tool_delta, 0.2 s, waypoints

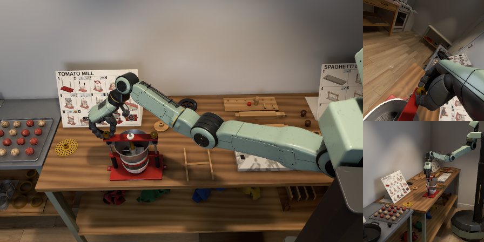R -328 896 812, 0 100 0, -99 0 -11, 20, tips 20 34 149, 30 73 150, 8 73 150, -13 52 67. Base. Camera 1948, -1 72 70, 100 2 0

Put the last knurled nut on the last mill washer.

R500500505500500514485t501516496i498490497m500494498r500500500 B500500500
